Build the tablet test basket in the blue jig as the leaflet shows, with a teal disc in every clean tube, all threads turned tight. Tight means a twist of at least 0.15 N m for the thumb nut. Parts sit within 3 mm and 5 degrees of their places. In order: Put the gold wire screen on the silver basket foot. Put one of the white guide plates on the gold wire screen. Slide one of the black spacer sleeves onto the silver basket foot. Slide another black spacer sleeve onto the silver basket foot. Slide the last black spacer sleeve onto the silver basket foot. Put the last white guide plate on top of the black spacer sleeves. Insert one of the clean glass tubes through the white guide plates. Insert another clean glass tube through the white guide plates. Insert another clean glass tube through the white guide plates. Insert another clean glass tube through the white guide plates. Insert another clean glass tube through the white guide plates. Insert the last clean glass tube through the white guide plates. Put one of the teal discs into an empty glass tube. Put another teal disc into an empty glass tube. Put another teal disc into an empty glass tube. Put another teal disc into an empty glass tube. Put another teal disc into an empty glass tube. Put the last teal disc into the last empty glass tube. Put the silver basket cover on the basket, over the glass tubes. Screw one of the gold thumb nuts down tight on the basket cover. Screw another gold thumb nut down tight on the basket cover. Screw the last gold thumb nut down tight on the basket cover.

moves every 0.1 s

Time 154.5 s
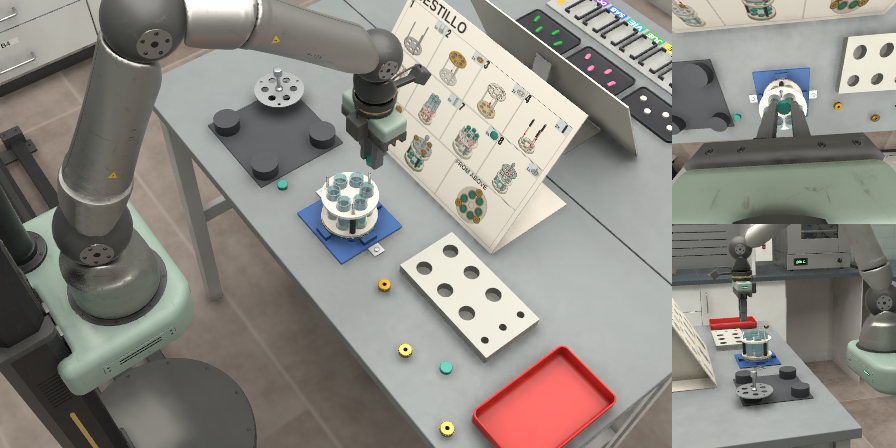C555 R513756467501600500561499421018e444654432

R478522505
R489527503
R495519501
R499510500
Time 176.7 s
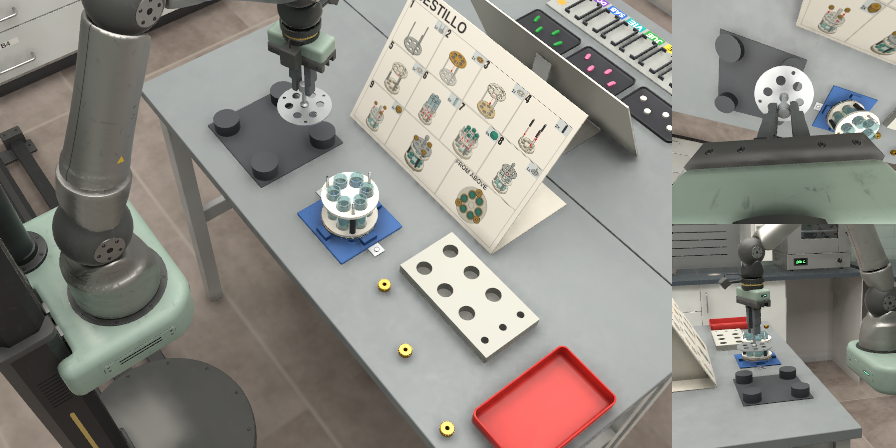C555 R486754504500600500586500450017e436653442

R521490453
R522490453
R522489453500499500500
R522490454500498500500
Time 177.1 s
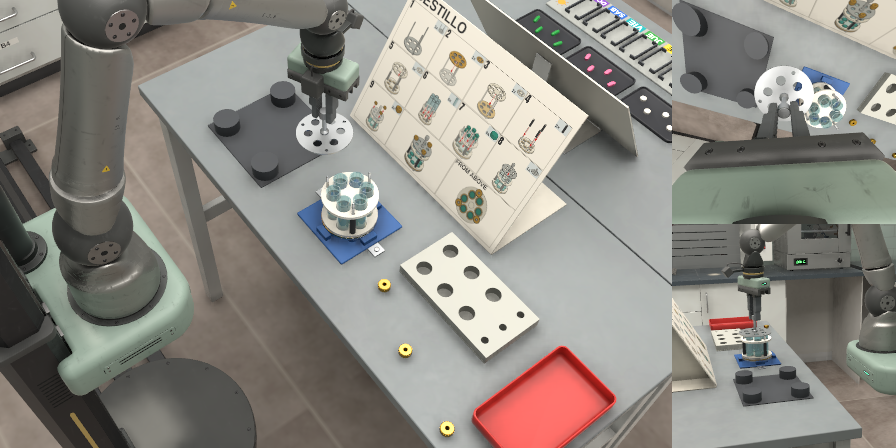C555 R496750483500600501587501451017e432650434

R521491454
R520495455499499500500
R518501461
R512509475
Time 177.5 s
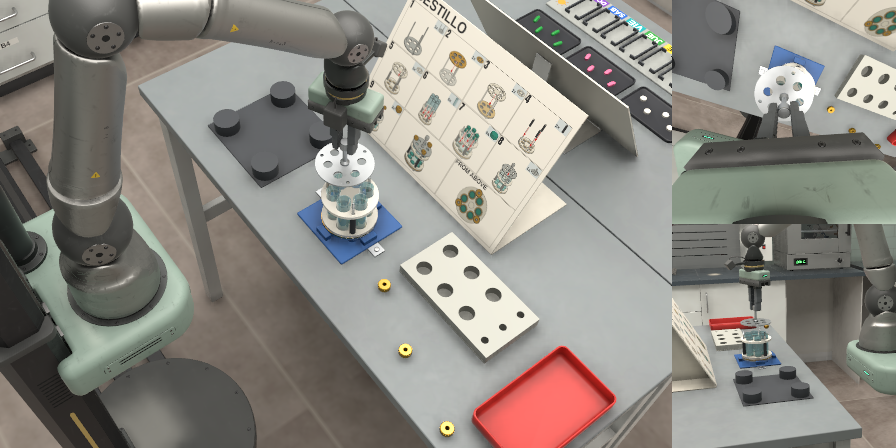C555 R505748464499600500588501453017e432650429

R506513489
R502509497
hold
hold
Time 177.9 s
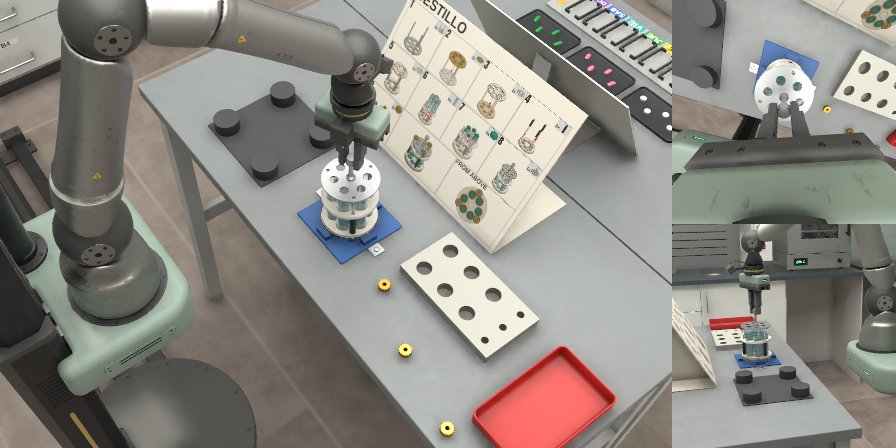C555 R506752461500600500588500453017e434650429

R499499500500499500500
hold
R500500500
hold
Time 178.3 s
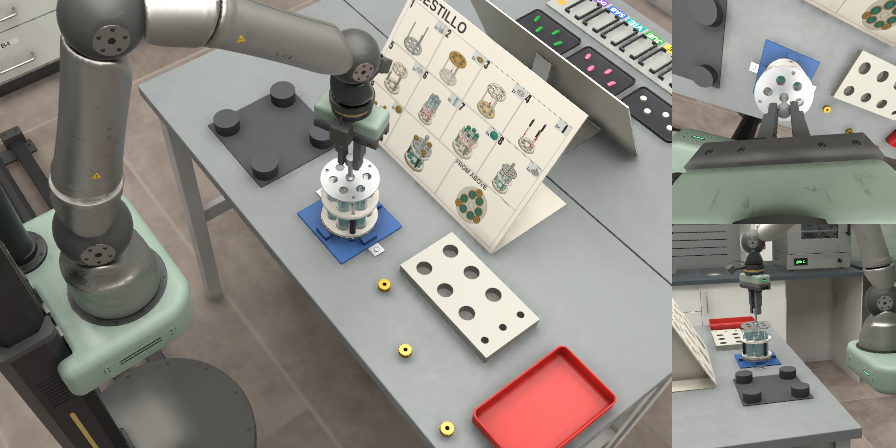C555 R506752461500600500589500454017e434650429

hold
hold
R500501500
R500503500
R500504500
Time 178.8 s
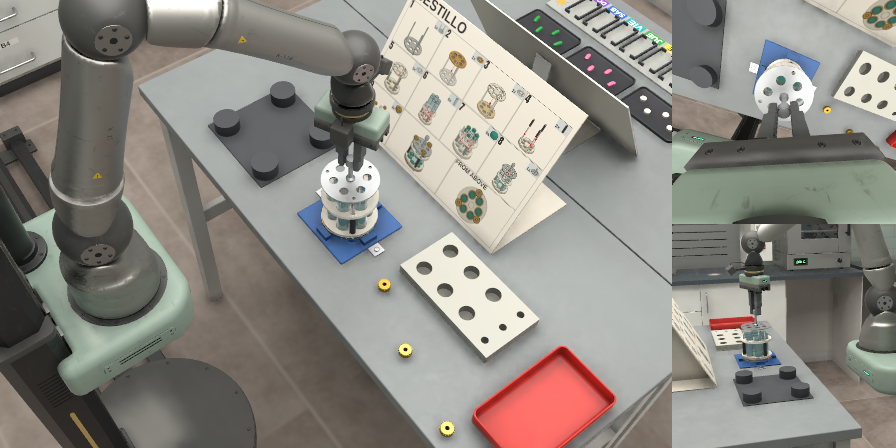C555 R506753461500600500589500454017e434650429

R500504500
R500505500
R500505500
R500504500
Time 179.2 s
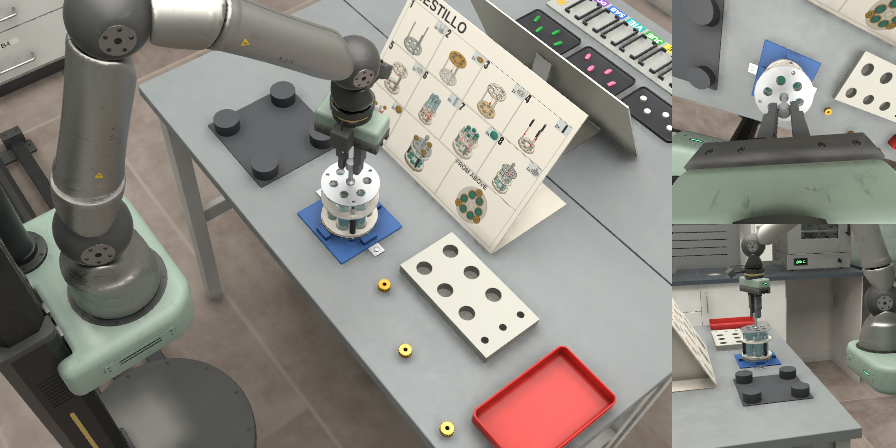C555 R506755461500600500589500454017e435651430

R500504500
R500505500
R500505500
R499504500
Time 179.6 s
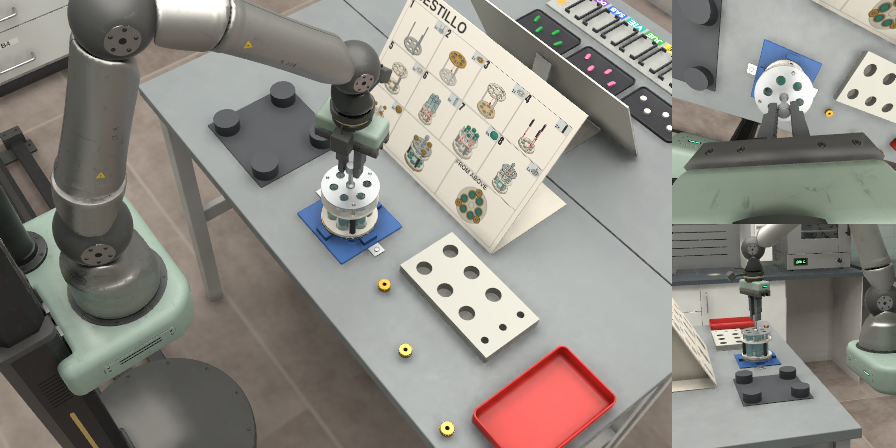C555 R506758461500600500589500454017e436651430

R499503500
hold
R501500500
hold
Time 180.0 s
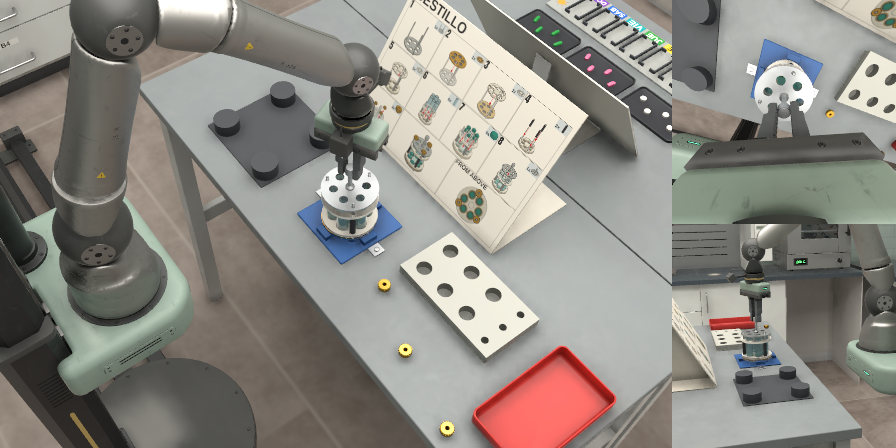C555 R506759461500600500589500454017e437651430

hold
R500500500500500500513
hold
hold
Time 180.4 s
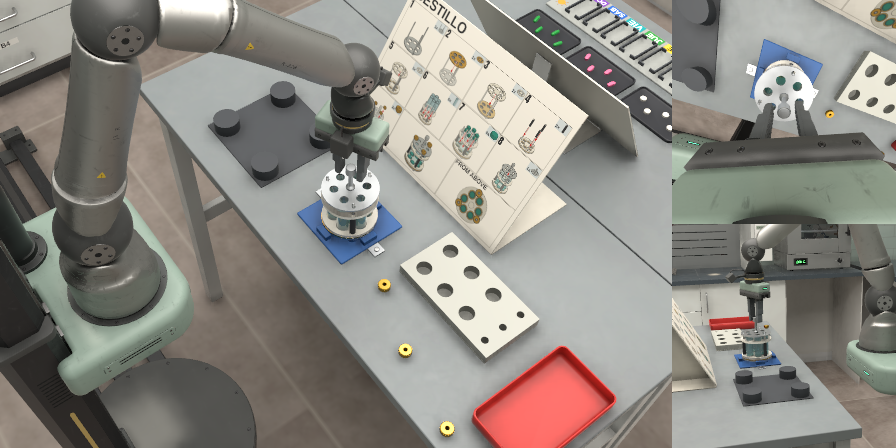C555 R506759461500600500589500454030e437651430

hold
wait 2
R499492500
R500482499
R502470496500497500500
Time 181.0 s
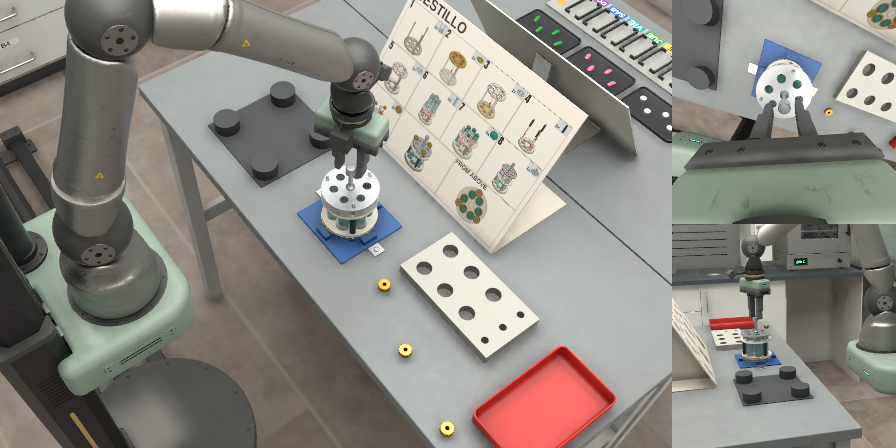C555 R506755461500600500589500454030e435650430

R504467490500492500510
R509487478500482500500
R514513468500473500500
R515530466500471500500
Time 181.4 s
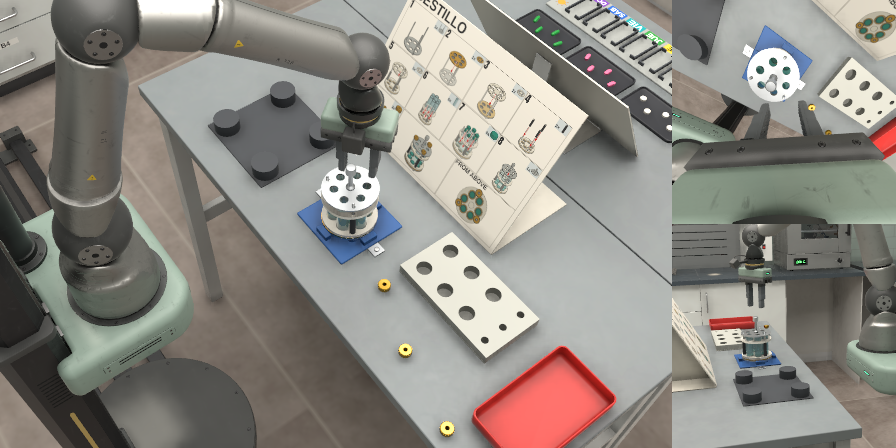C555 R510750452500600500598500479040e434650427

R513535468500473500500
R513536468500474500500
R513536468500474500500e527509489
R512537469500474499500
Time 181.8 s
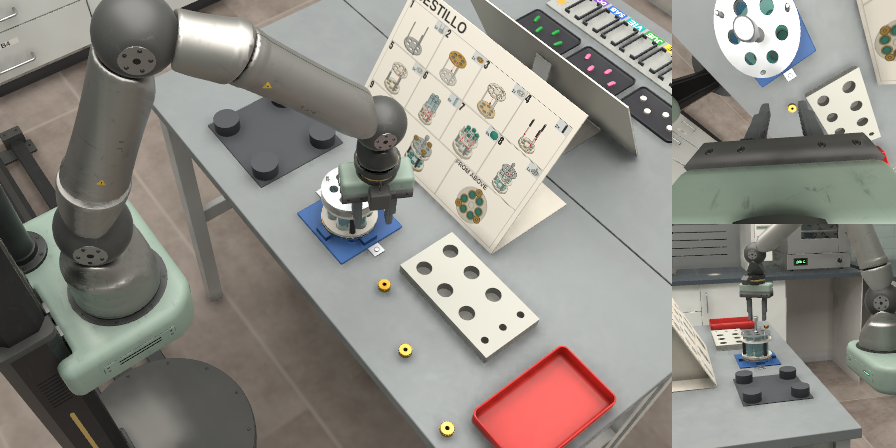C555 R516765438499600500598501520040e445653424

R512538471500476499500
R511538475500479500500
R509536480500483500500
R505528489500490499500
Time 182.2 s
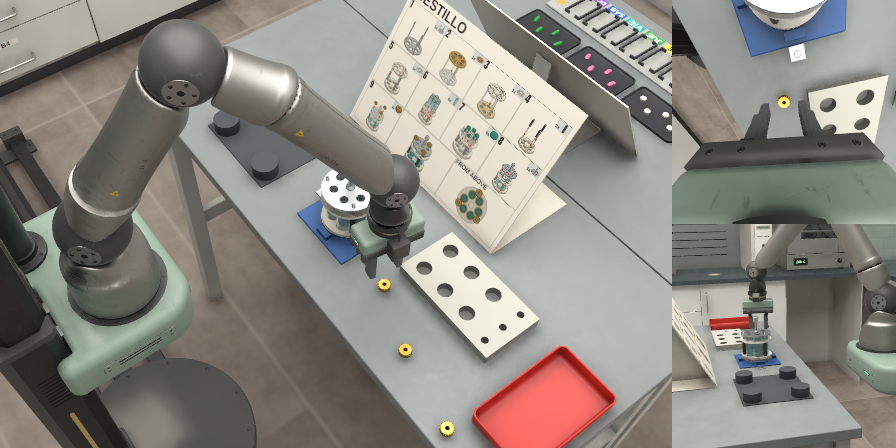C555 R521782427499600500587501550040e458660418

R502518496
R500509499
R500503500500500500500
R500500500
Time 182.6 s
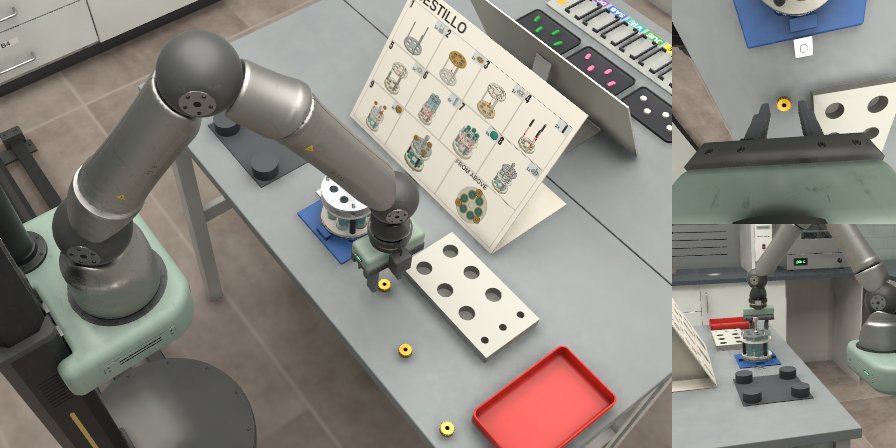C555 R521787426500600500585500553040e461662418

hold
hold
hold
R500505500
R500509500
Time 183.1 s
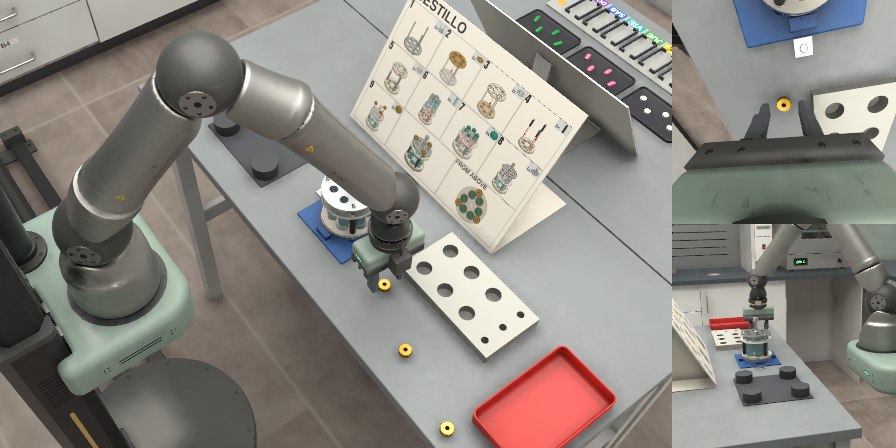C555 R521788425500600500585500553040e462662418

R500511500
R500509500
R500505500
hold
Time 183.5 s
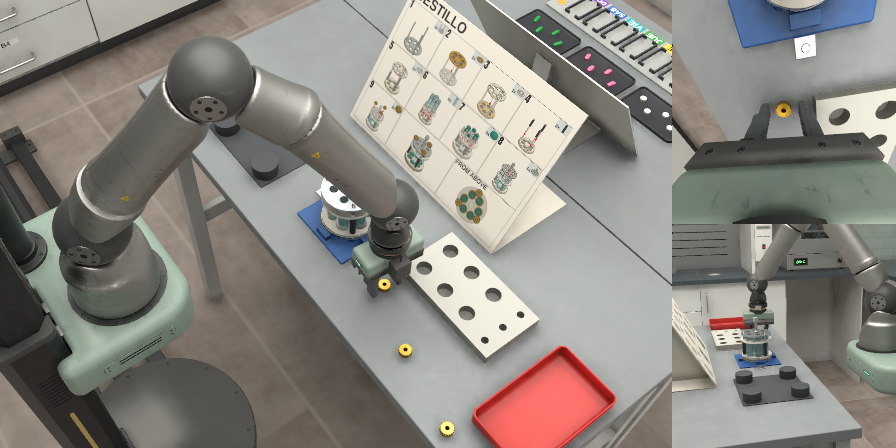C555 R522792425500600500585500553040e464664418

hold
R500500500499500500476
hold
hold
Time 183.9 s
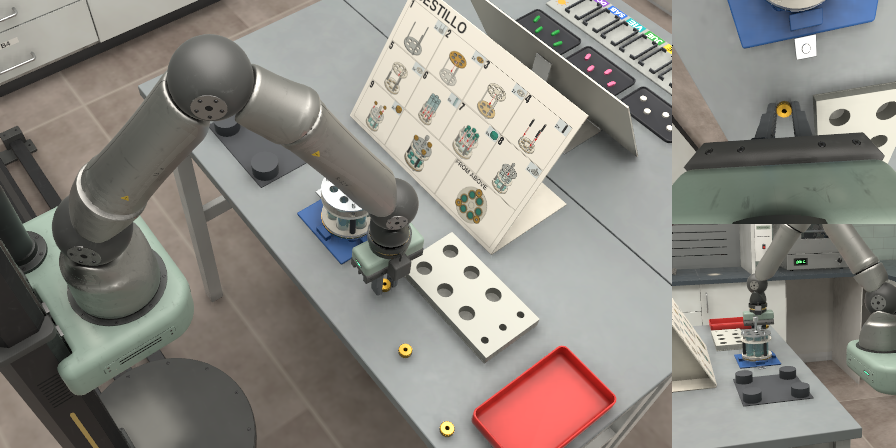C555 R521792426500600500585500553021e464664418

hold
hold
R500500500500500500494
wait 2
R500491500500499500500
R499480502500498500500
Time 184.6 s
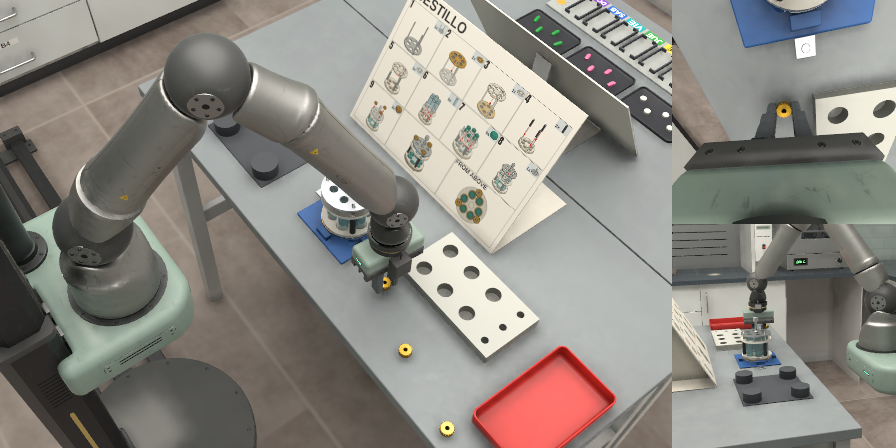C555 R521789426500600500584500554021e463663418

R498468509500493500500
R498459517500486500500
R497458526500479500500
R495461534501473500500
